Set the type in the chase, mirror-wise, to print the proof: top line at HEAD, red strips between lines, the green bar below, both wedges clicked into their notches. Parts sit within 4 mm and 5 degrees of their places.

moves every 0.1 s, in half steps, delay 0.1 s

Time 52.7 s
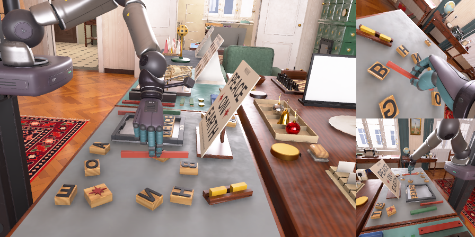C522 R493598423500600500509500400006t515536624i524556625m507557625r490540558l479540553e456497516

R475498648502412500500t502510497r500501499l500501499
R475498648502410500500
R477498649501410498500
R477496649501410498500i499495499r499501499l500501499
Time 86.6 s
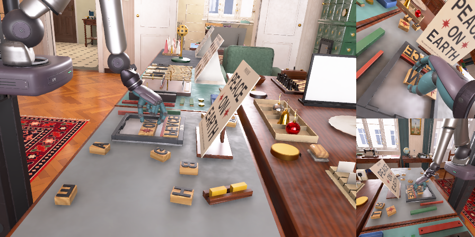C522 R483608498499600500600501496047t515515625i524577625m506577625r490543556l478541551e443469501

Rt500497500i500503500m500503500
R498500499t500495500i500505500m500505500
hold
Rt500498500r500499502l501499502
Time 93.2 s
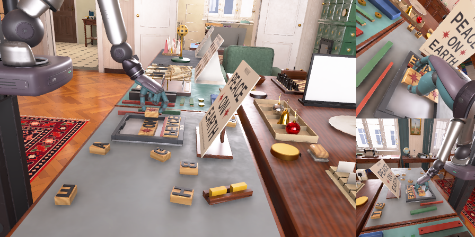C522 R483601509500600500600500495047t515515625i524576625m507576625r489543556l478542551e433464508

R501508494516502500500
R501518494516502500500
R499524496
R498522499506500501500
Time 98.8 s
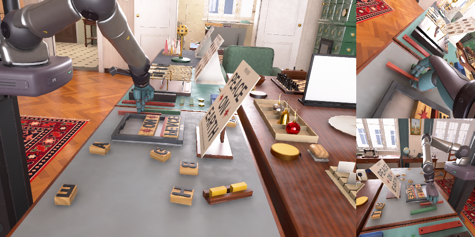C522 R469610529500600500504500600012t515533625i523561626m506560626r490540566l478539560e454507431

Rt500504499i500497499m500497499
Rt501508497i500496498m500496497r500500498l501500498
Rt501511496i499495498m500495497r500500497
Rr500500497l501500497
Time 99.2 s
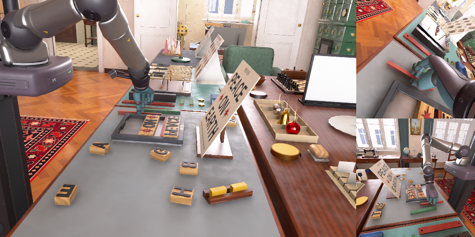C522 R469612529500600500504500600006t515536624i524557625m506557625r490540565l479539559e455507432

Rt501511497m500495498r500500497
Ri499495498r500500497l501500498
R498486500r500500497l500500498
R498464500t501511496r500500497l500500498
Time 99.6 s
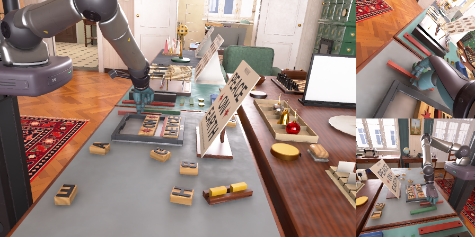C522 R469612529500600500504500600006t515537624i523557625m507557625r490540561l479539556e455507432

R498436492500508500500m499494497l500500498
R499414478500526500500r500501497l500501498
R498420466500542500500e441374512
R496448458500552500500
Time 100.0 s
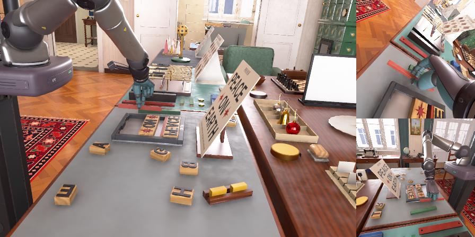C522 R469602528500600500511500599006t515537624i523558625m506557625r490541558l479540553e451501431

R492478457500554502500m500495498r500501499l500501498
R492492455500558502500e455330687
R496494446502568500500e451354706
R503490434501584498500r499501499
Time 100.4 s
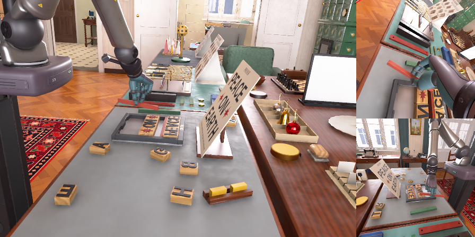C522 R467598521498600500540501592006t515537624i523558625m507557625r490542557l478541551e444475446

R507490422499594496500
R505492417497600497500
R502496413497600497500
R498498414497600497500
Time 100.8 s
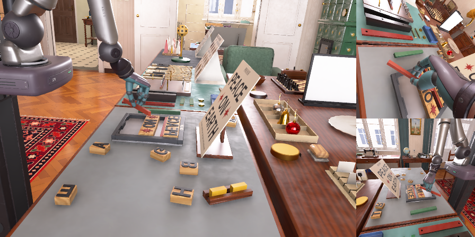C522 R468597510499600502579500561006t515537624i523558625m507557625r490542556l478541551e436461472

R495500415498598499500
R494504419498594500500
R494520438498574500500
R494536458496550501500
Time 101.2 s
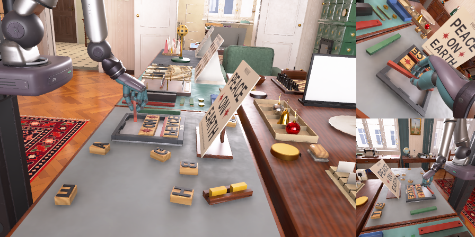C522 R468597497501600502599499513006t515537624i523558625m507557625r490542556l478541551e433458483

R495536479
hold
hold
hold
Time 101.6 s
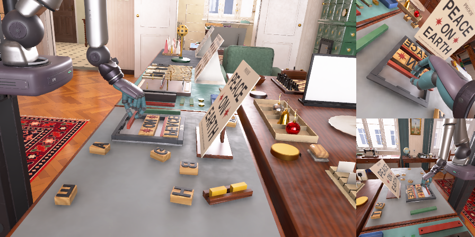C522 R468602493500600500600500497006t515537624i523558625m507557625r490542556l478541551e438462488

hold
hold
R496510501490504500500
R494520501479506499500
R495526503479506499500
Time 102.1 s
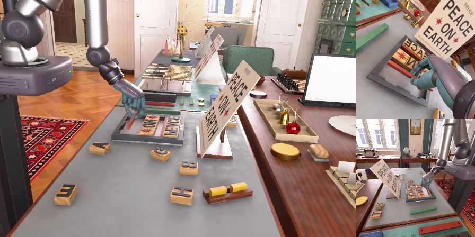C522 R468602493500600499600500496006t515537624i523558625m507557625r490542556l478541551e439463490

R497524503
R497516503
R499510504
R499508504502500500500
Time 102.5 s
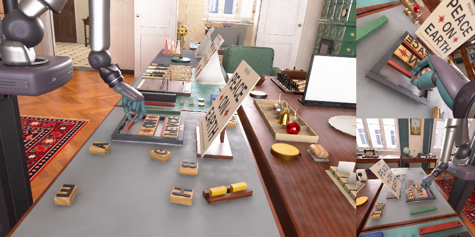C522 R467606493500599490600499494006t515537624i523558625m507557625r490542556l478541551e441467499

R499510502506500499500
R497516497
R497518495508500500500t501508498i500496499m499496498
R497516497t500503499i500499499m500498499
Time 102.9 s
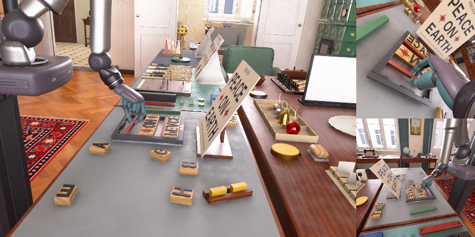C522 R467608494501600492600499494006t515537624i523558625m507558625r490542556l478541551e444469498

R497510497t500499500i500501500m500501500
Rt500497500i500503500m500503500
Rt500496500i500504500m500504500
hold
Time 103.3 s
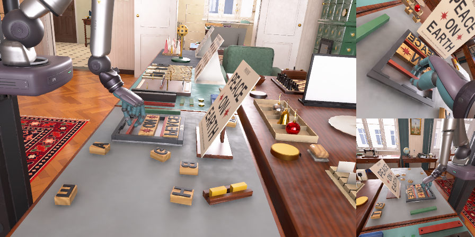C522 R467610494500600494600499494009t515535624i524559625m506559625r490542556l478541551e446471497

Rm500502500r500500503l500500502
Rt500499500r500499504l500499503
Rt500499500m500501500r500499503
Rr500500502
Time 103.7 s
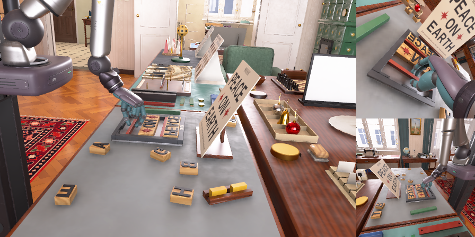C522 R467610494500600494600499494015t515532624i524562625m506562625r490542558l478541553e447472497

Rr500500502l501500502
R499500496
hold
Rr500499501l500499501
hold
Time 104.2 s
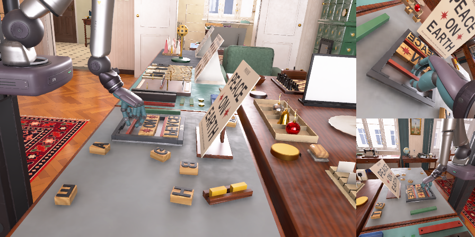C522 R467610494500600494600499494016t515531624i524562625m506563625r490541561l478540555e447472496

hold
R497496497507498484500t500497500i500503500m500503500r500500502l501500502
R497494497511496469500t500493500i500506500m500506500
R495492497512496454500r500500502
R496492499507496449500t500495500i500505500m500505500r500500502l500500502
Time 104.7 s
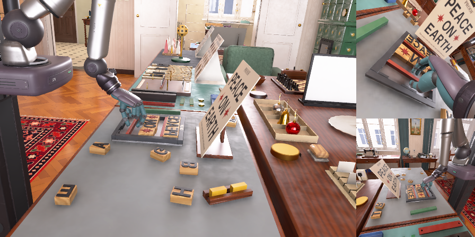C522 R467610493506600496600493494022t515528624i524565625m506565625r490541564l479539557e449474495

R494492501502498448500t500496500i500505500m500504500
R494494501500498457500t500495500i500506500m500505500
Rt500495500m500505500
Rm500503500
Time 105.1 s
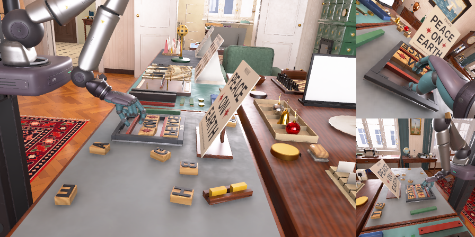C522 R468609494534594499594466495037t515521624i524573625m506573625r490541565l478539559e459489499

hold
R498500499500500498500t501497500
hold
Rt501496501
hold
Rt501495501
R502500500t501492500i500503500m500503500
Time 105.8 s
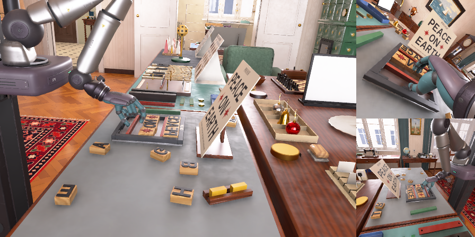C522 R468608494538593499593462496039t515521624i524574625m506575625r490541566l478539559e461493500

R508500500500500502500t501491500
R514498499t501490500
R516500498
R520498497
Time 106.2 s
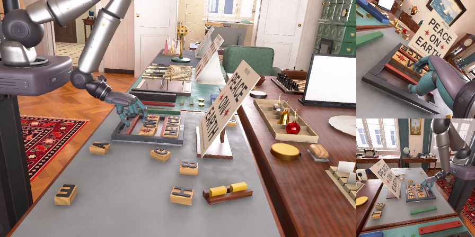C522 R470608494537593499593463496048t515515624i524577625m507577625r490541566l478539559e460492500

R524500497500500498500
R532500497501500496500t501499500
R536500496t500501500
R538500497501500494500t500502500
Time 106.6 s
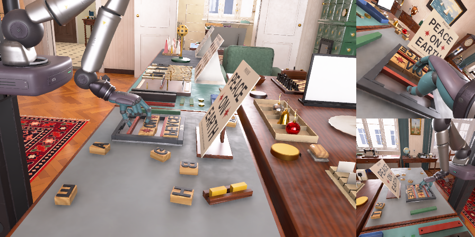C522 R473608494537593499593463496052t516511624i524577625m507578625r490541566l478539559e459489499

R538500497500500492500t500503500
R538500497t500503500
R536498496500502490500t500503500
R532498497
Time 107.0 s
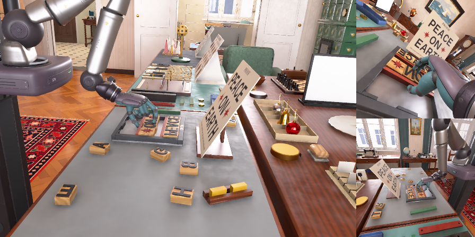C522 R479608493540592499592460496049t516514624i524577625m507578625r490541566l478539559e459489498

R526498496t499502500
R518498496t499502500
hold
R500498498
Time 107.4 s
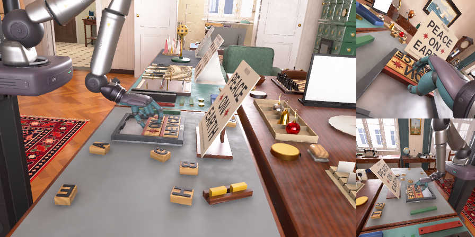C522 R484608493542591499591458495047t515515624i524577625m507578625r490541566l478539559e460489497

R494498499
R490498500t500502501
hold
Rt500501500
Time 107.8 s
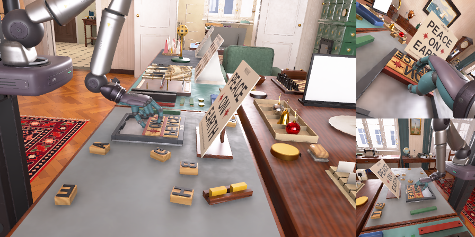C522 R483608493542591499590458495046t515516625i524577625m507578625r490541566l478539559e460489497

Rt500499499
hold
Rt500499500
R500496498
R500474498
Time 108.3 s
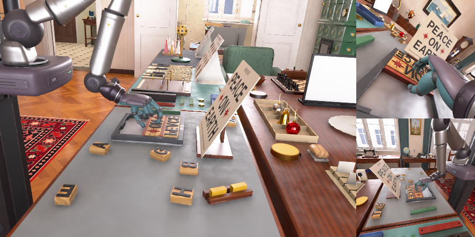C522 R483608493542591499590458495047t515516624i524577625m507578625r490541566l478539559e460489497

R505450503498500500500t500494500i500506500m500506500
R533438527495502505500
R567442556491506512500i500505500
R598460584488508519500
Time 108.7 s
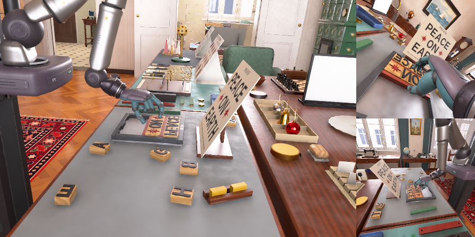C522 R484602494542591498591458495055t515512624i524582625m507582625r490541566l478539559e455482497

R616476600487510524500
R622486609485510524500
R627492612487510524500
R628492610489510525500
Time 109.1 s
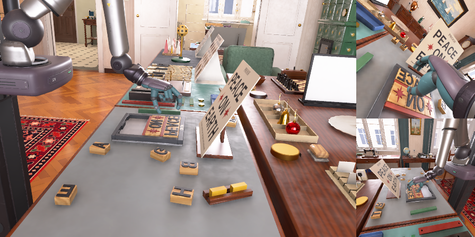C522 R501598507531594489594468493059t515510624i524583625m507583625r490541566l478539559e444472504

R631494605493508524500e506540560
R637494595498506525500e532552532
R645494583503502524500e558564493
R652496563511498522500
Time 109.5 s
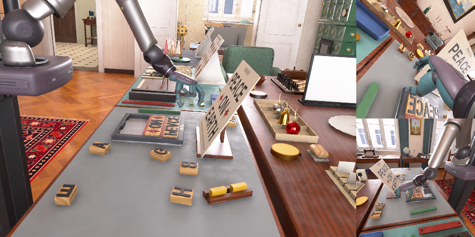C522 R522598524517597482598481490059t515510624i524583625m507583625r490541566l478539559e444477514

R658498543519496520500
R659500523525494519500
R652504508528494516500
R614522496523494511500
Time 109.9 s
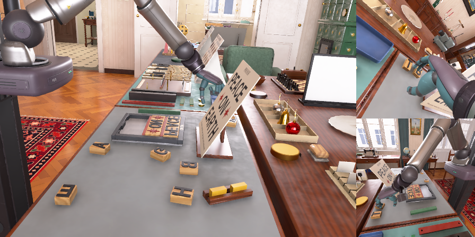C522 R546598534505599489599494490059t515510624i524583625m507583625r490541566l478539559e458489504

R570538492516498507500
R529536493
R509524496
R501508496
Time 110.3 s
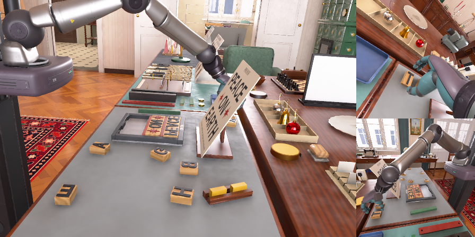C522 R560602534500600500600500492059t515510624i524583625m507583625r490541566l478539559e467504495

hold
hold
hold
R497512497
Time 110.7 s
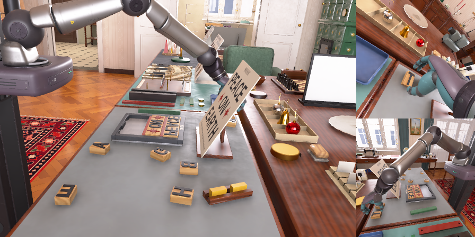C522 R561603534500600500600500492059t515510624i524583625m507583625r490541566l478539559e467506495

R497526497
R497538497
R498538499t500506500i500494500m500495500
R500526498
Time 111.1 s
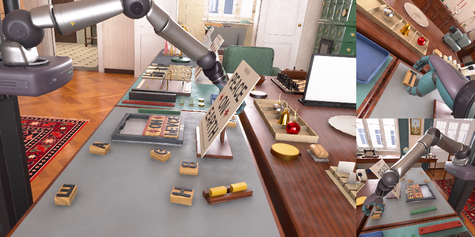C522 R561608534500600500600500491058t515510624i524583625m507583625r490541566l478539559e468508495

R498516499t500506500m500495500
Rt500504500i500496500m500495500
Rt500503500i500499501m500499500
Rt501507499i500497500m500497499r500500498l501500498
Rt501512498i499495499m500496498r500500497
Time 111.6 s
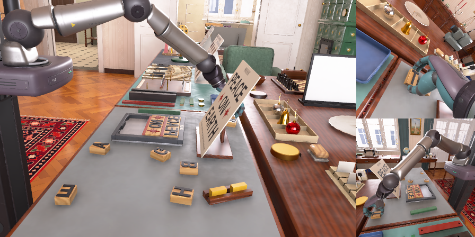C522 R561610534500600500600500491049t515515625i524578626m507578626r490541565l478539559e468510496

Rm500495499l501500497
Rt501512498i499493499m500494499r500500497
R498486499r500500497l501500498e497492505
R498464499t501511499l500500498
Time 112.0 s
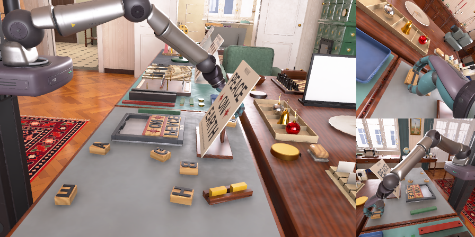C522 R561611534500600500600500492047t515516624i524578625m507578625r490541562l479539556e468510496

R485438497498498499500r500500497l500500498
R460416497494494499500
R423422495488490501500r500501497l500501498
R388446493484488502500
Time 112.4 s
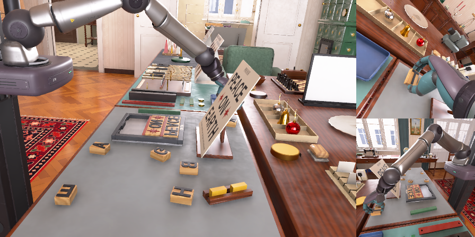C522 R559604534500600499600500492047t515516624i523577625m507577625r490540559l479539554e466503495

R361472487482486502500e434390534
R351490479484488502500t501512498r500501498l500501499
R347494468486490501500
R347498460
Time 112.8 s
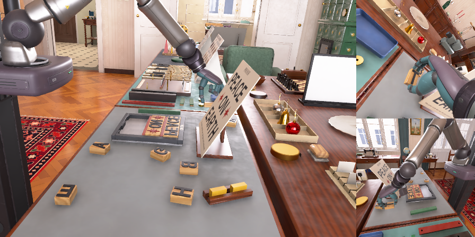C522 R538597532501599489600499500047t515516624i523577625m507577625r490542557l478541552e457485499

R349498451
R351500444
R354500436504502501500
R356502429509504502500
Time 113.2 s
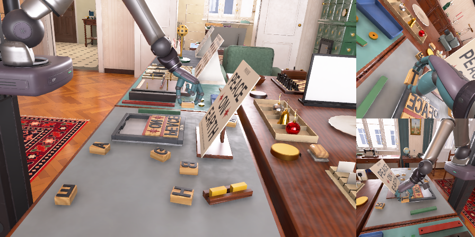C522 R514597524501599487600499502047t515516624i523577625m507577625r490542556l478541552e444472505

R359504424513506501500
R361504422515508501500
R363504423515508501500
R365502425515508501500
